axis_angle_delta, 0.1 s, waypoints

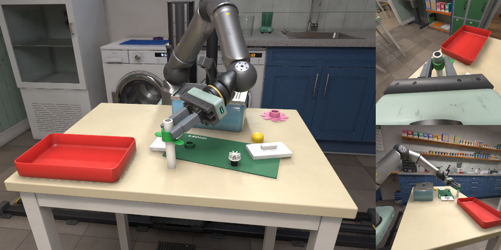R 688 106 99, 61 -69 -40, -75 -67 0, 30. Camera 1230 224 360, -90 -13 -41, -14 99 -1

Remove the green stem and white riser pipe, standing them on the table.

position: 0.1 0.0 -1.9; rotation: -0.09 -0.04 0.99 0.5; gripper: 2.0
